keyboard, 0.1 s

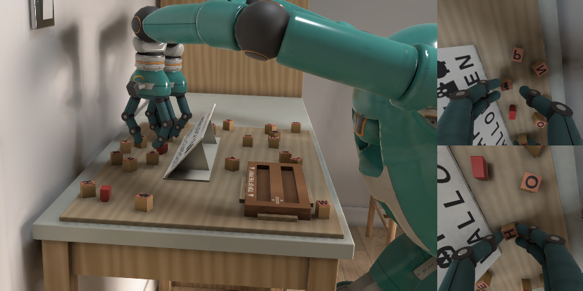R -109 346 1316, 1 100 0, -92 1 38, 19, tips 0 -19 145, 12 18 147, -12 16 146. L -136 317 1132, -2 100 -1, -92 -1 39, 30, tips 0 24 145, 12 -23 146, -12 -23 146. Base. Camera 382, 1 28 96, 100 -3 0

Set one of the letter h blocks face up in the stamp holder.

R> x15 thumb 0 2 1 index 0 -2 0 middle 0 -2 1
